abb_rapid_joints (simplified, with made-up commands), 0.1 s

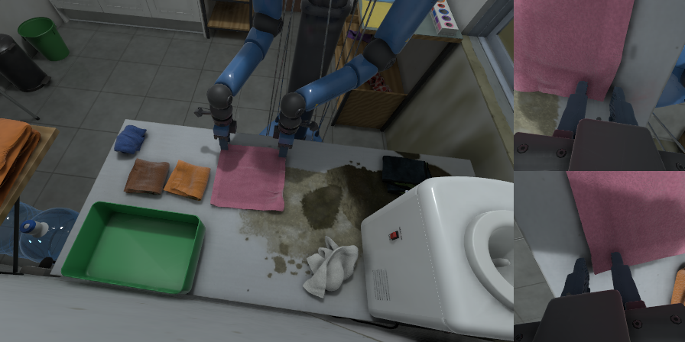R joints 20 -17 102 2 -80 -111, 331 -300 775, 9 0 -100, 100 1 9, 30. L joints -52 3 83 -4 -83 -38, 330 -76 776, 9 0 -100, -100 0 -9, 30. Torso joints 753. Base. Camera 824 -121 1540, -45 -5 -89, -15 99 2
T_ROB_R: MoveAbsJ [20.0,-16.7,102.1,1.9,-80.5,-111.0], v10, fine, tool0;
T_ROB_R: g_MoveTo 29.8;
T_ROB_L: MoveAbsJ [-51.6,3.1,83.1,-3.8,-83.0,-38.2], v10, fine, tool0;
T_ROB_L: g_MoveTo 30.1;
Set_torso [752.9];
Set_base [0.0,0.0,0.0];

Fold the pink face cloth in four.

T_ROB_R: MoveAbsJ [19.6,-16.0,100.1,1.8,-79.5,-111.2], v80, fine, tool0;
T_ROB_L: MoveAbsJ [-51.5,3.0,81.4,-3.7,-81.0,-40.2], v80, fine, tool0;
Set_base [0.0,0.1,0.0];
